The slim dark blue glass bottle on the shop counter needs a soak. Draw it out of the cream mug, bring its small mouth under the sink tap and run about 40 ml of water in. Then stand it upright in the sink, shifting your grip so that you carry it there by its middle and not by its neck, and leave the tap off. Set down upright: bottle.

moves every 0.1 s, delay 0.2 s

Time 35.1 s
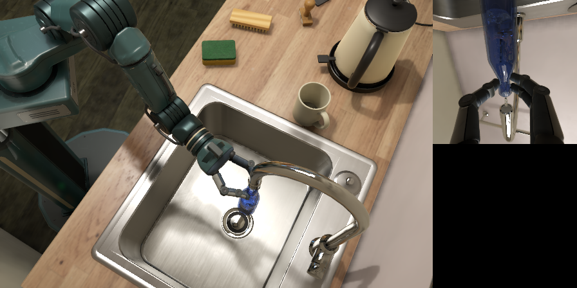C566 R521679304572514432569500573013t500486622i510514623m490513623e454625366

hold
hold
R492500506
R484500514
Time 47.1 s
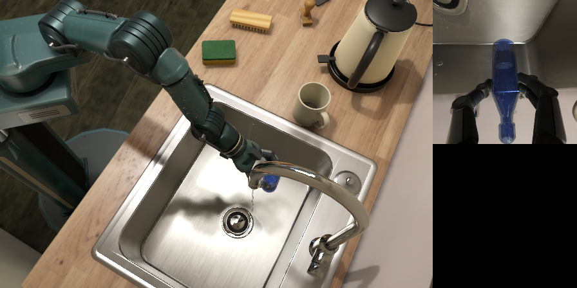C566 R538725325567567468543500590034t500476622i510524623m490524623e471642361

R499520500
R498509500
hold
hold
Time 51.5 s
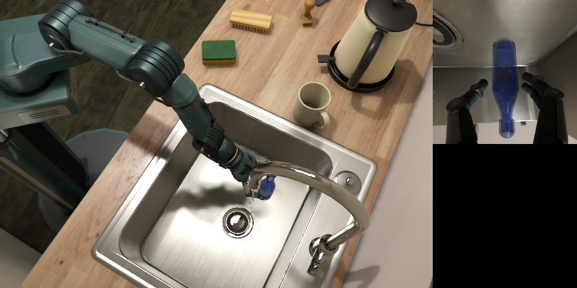C566 R536740326567567468543500590053t500466622i510533623m490533623e473653359

R484475507
R487479505
R491485503
R494492501
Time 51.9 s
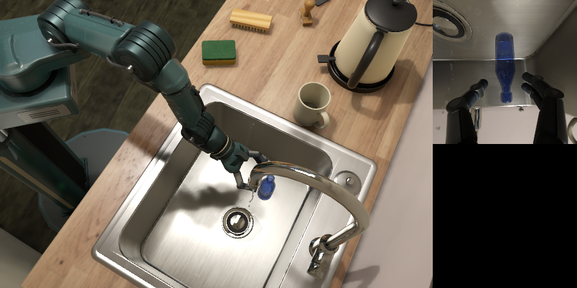C566 R530730329567567468543500590053t500466622i510533623m490533623e469642362

R497497501
hold
hold
hold
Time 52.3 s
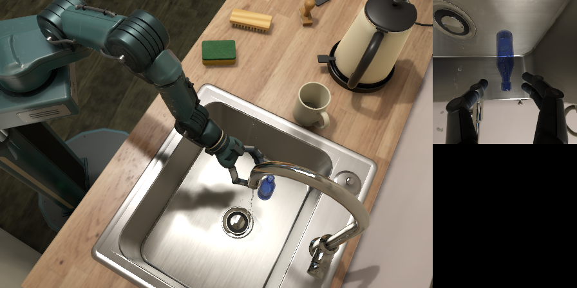C566 R528726330567567468543500590053t500466622i510533623m490533623e467637363

hold
hold
R497490500t500505500i500495500m500495500
R495479500
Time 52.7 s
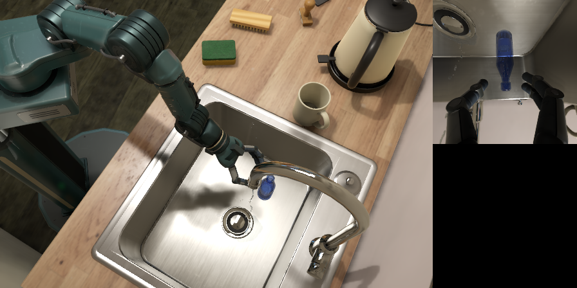C566 R528726330567567468543500590053t500466622i510533623m490533623e467637363

R491467498500500499500t500505500i500495500m500495500
R486458493500500498500t500505500i500495500m500495500
R481456483499500496500t500505500i500495500m500495500
R478458474498500494500t500505500i500495500m500495500
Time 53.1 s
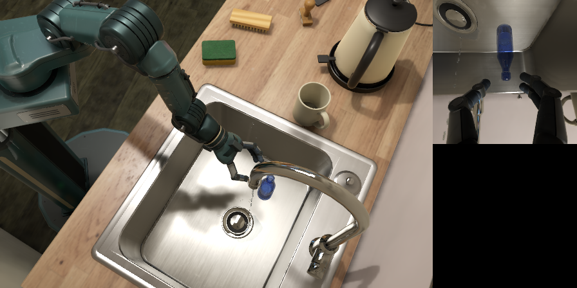C566 R525716330568566468543500591044t500471622i510529623m490529623e462627365

R476463466497499493500t500505500i500495500m500495500
R475468462496499492500t500505500i500495500m500495500
R476470459496500491500t500505500i500495500m500495500
R477471458497500491500t500505500i500495500m500495500
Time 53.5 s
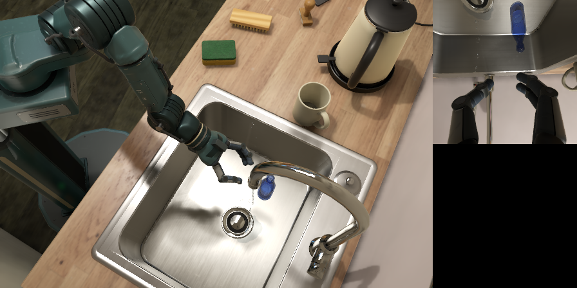C566 R517701321572560467542500591034t500476622i510524623m490524623e454618361

R484472456496500490500t500505500i500495500m500495500
R493474454495500489500t500505500i500495500m500495500
R510479455495499489500t500505500i500495500m500495500
R525485458495499489500t500505500i500495500m500495500
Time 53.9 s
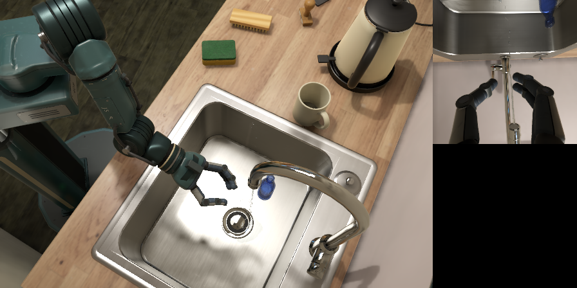C566 R508688303580548463542500591022t500482622i510518623m490518623e445614352

R537492464496500490500t500505500i500495500m500495500
R545497471496500491500t500505500i500495500m500495500
R548500475496500491500t500505500i500495500m500495500
R548502476497500492500t500505500i500495500m500495500
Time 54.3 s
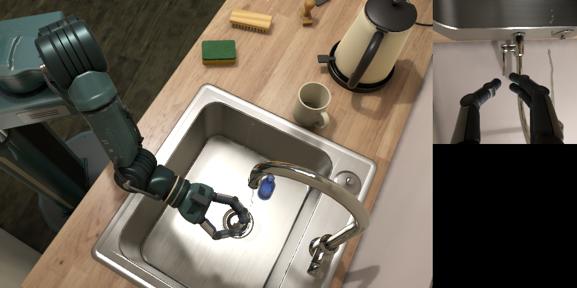C566 R517681285586533462541499591011t500488622i510512623m490512623e448621340

R546504478498501494500t500505500i500495500m500495500
R541505482t500504500i500495500m500494500
R530504488499500498500t500504499i500497499m500497499
R520503493499500499500t500511494i500491496m500491496
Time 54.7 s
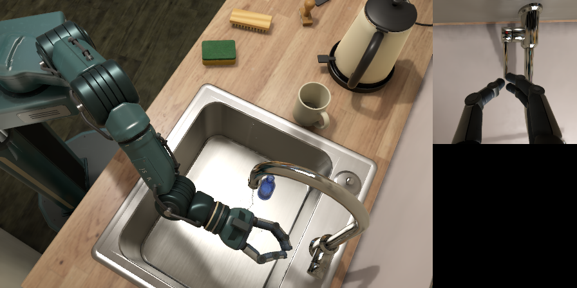C566 R540683272589522460541499591000t500494622i510506623m490506623e460638330

R510501498t500519488i500485492m500485492
Rt500520487i500484491m500484491
R499499501t500512493i500490495m500490495
Rt500503499i500497499m500497499
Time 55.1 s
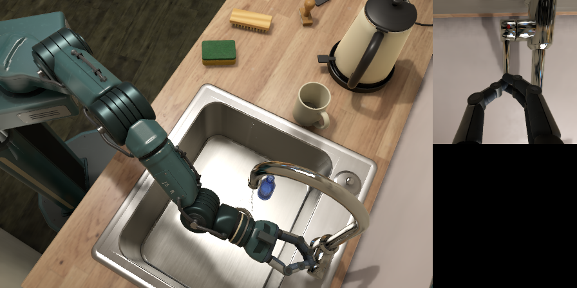C566 R547684269589521460541500591000t500500620i510502622m490502622e462644329

Rt500497501i500502501m500502501
Rt500498501
hold
hold
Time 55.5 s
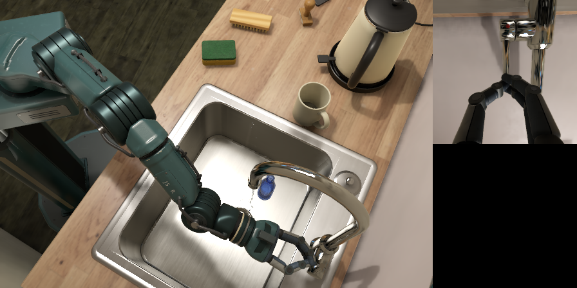C566 R547684269589521460541500591000t500500620i510502622m490502622e462644328

Rt500499500
hold
hold
hold
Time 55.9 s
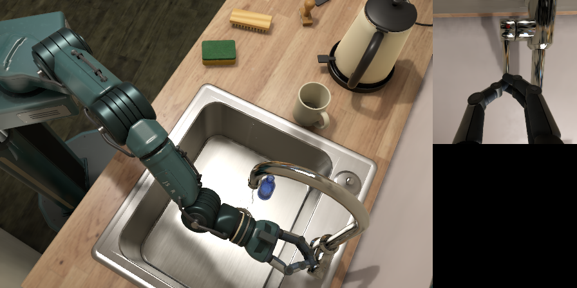C566 R547684269589521460541500591000t500499620i510503622m490503623e462644329

R500499500i500501500
R502499499
R504499498m500501500
R505499498t500499500
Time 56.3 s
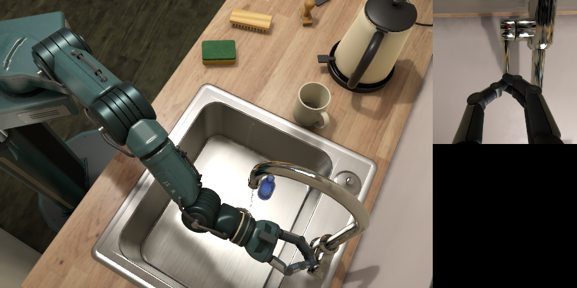C566 R548684269589521460541500591000t500498620i510503622m490503622e462644328

R506498498
R506498498t500499500
R506499498
R507499499t500499500
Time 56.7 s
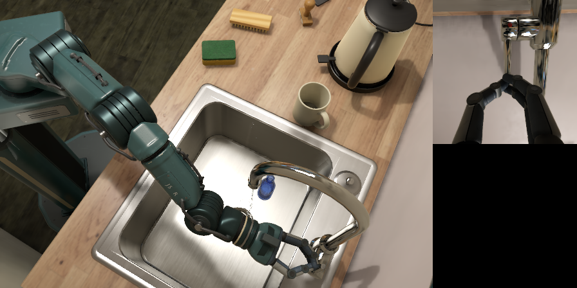C566 R549684268589521460541500591000t500498620i510503622m490501621e463646327

R507499499
R507499499t500499500m500503502
R508499498m500505503
R509499498t500499500
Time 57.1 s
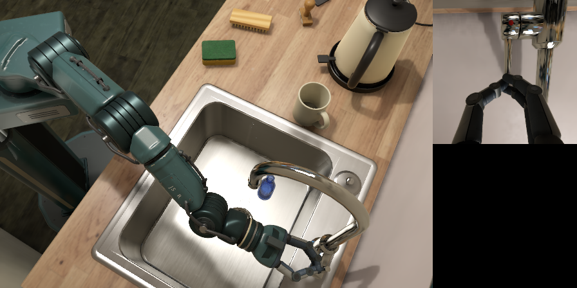C566 R551684266589521460541500591000t500497620i510503622m490500620e463649326

R501501500
R501501505t500499500
Ri500501501
Rm500507503
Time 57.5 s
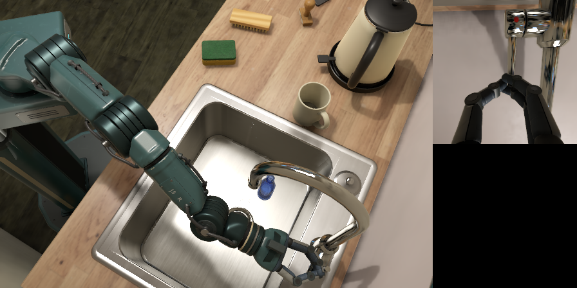C566 R551684265589520460541499591000t500496620i510503622m490500620e463649325

hold
Ri500501500
Rt500499500
R497496507i500500501m500508503
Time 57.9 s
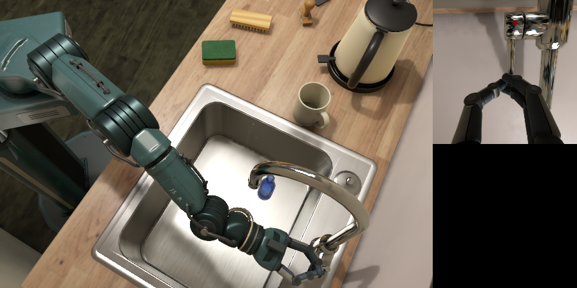C566 R551684265589521460541499591000t500495620i510502622m490499620e463649325

R492495509i500500501
R490495510
R489496506
R491497503t500507496i500494496m500495497
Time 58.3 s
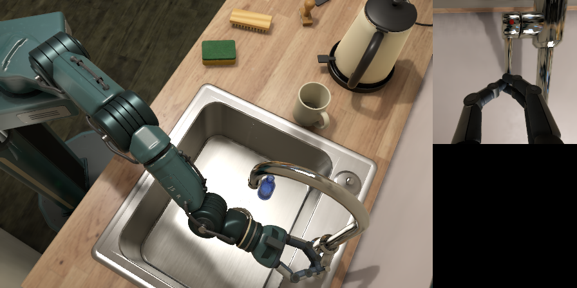C566 R550684267589521460541500591000t500495619i510503623m490503622e463646327

Rt500515491i500487493m500486493
Rt500519487i500484490m500482490
Rt500512492i500489494m500489494
R499499501t500503498i500495498m500496499
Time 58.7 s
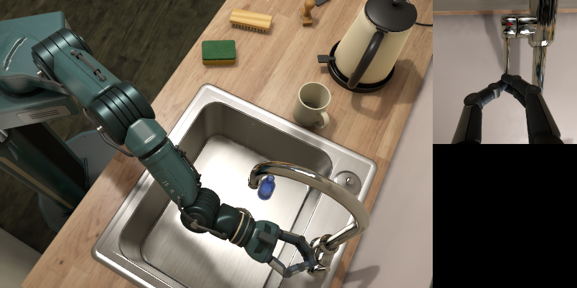C566 R547683269589521460541500591000t500499617i510500621m490502621e462643328

Rt500497502i500501501m500502502
Rt500494503i500504502m500505503
hold
R498499502
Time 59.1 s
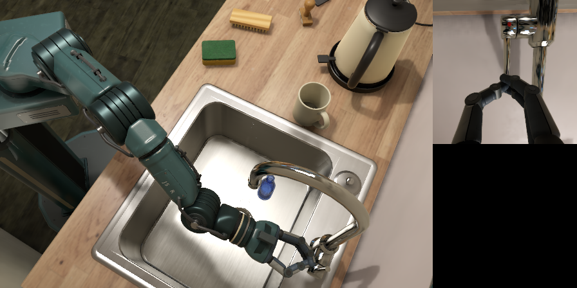C566 R547683269589521460541500591000t500498618i510500621m490502622e462643328

Rm500501500
hold
Rm500499500
R495498502t500496501i500502501m500501500
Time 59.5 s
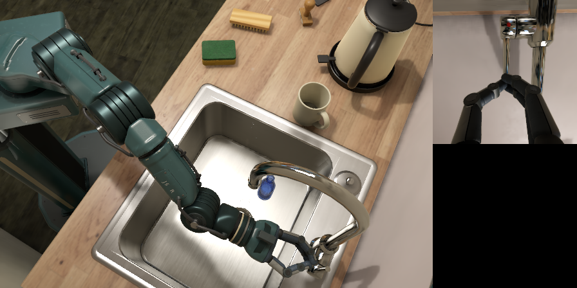C566 R547683269589521460541500591000t500496619i510502622m490504623e462643328

R487496505t500487503i500511502m500510502
R476493510t500476502i500522501m500521501
R465490516t500475501i500521500m500524500
R458489519t500483500i500518499
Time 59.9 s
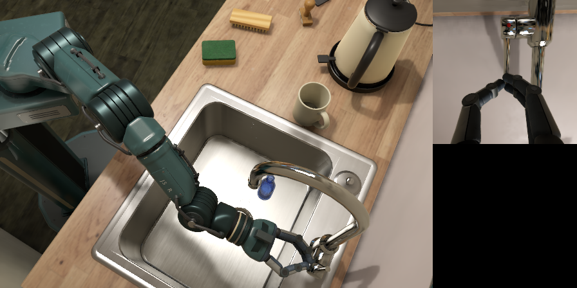C566 R545683270589521460541500591000t500491620i510505623m490506623e461641329

R457489519t500493500i500511500
R462491516i500506500m500504500
R473494512m500501500
R484496507t500501500
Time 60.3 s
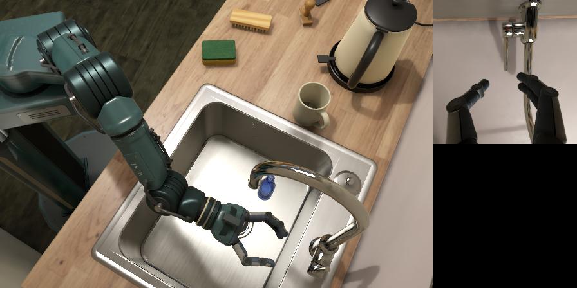C566 R527678278589521460541500591047t500468622i510528623m490529623e452626336

R492498503
hold
hold
Rt500501501
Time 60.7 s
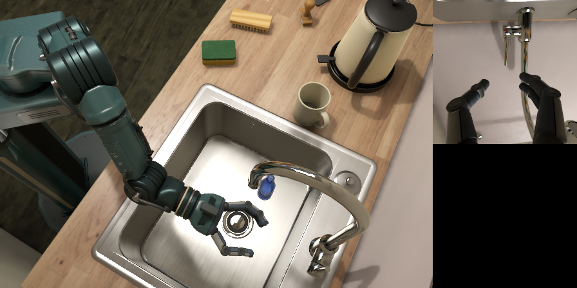C566 R521677280589521460541500591047t500468622i510529623m490530623e449624338

Rt500502501
hold
Rt500501500
hold
